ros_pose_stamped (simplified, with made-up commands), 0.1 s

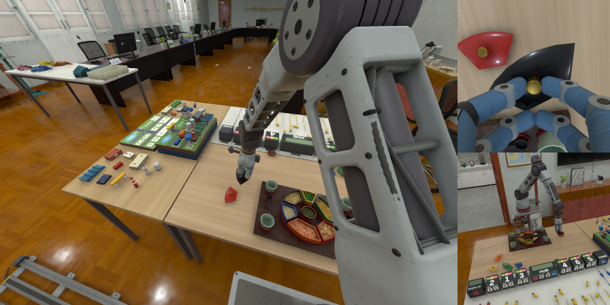R 716 256 110, 0 0 -100, 99 -16 0, 11, tips 18 -13 147, 18 14 146, -18 7 144, -18 -6 144. Base. Head 15 42. Camera 246 212 674, 71 19 -67, 26 -97 0
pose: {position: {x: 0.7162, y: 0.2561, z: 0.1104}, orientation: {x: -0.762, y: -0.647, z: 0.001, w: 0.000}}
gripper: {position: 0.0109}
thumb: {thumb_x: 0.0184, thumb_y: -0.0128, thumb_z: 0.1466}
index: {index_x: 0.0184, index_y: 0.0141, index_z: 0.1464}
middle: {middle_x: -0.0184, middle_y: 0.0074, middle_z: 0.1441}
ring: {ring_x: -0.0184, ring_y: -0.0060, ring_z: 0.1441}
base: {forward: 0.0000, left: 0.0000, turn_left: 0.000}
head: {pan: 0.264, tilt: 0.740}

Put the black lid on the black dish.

pose: {position: {x: 0.7038, y: 0.1948, z: 0.1104}, orientation: {x: -0.847, y: -0.531, z: 0.000, w: 0.001}}
gripper: {position: 0.0000}
thumb: {thumb_x: 0.0184, thumb_y: -0.0053, thumb_z: 0.1437}
index: {index_x: 0.0184, index_y: 0.0038, index_z: 0.1425}
middle: {middle_x: -0.0184, middle_y: 0.0046, middle_z: 0.1431}
ring: {ring_x: -0.0184, ring_y: -0.0032, ring_z: 0.1431}
base: {forward: -0.0001, left: 0.0002, turn_left: 0.000}
head: {pan: 0.265, tilt: 0.739}
